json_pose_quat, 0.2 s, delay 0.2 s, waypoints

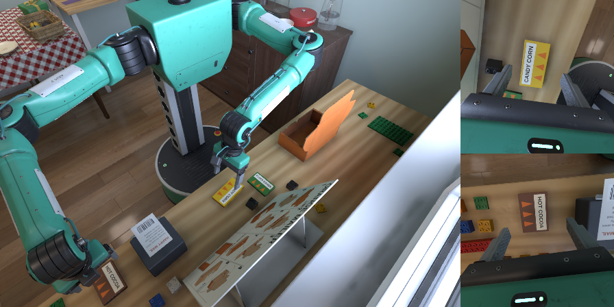R 553 -646 117, -18 -1 -98, -13 99 2, 94. L 538 -202 98, 2 -21 -98, -99 -14 1, 81. Base. Camera 921 -489 804, -50 40 -77, 64 77 -2
{"right": {"position": [0.553, -0.646, 0.117], "rotation": [0.092, 0.066, -0.994, -0.003], "gripper": 0.094}, "left": {"position": [0.538, -0.202, 0.098], "rotation": [0.073, 0.750, -0.653, 0.078], "gripper": 0.081}, "base": [0.000, 0.000, 0.000]}

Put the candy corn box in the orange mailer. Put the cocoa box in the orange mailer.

{"right": {"position": [0.556, -0.666, 0.101], "rotation": [0.104, 0.017, -0.994, 0.005]}, "left": {"rotation": [0.073, 0.750, -0.652, 0.079]}}
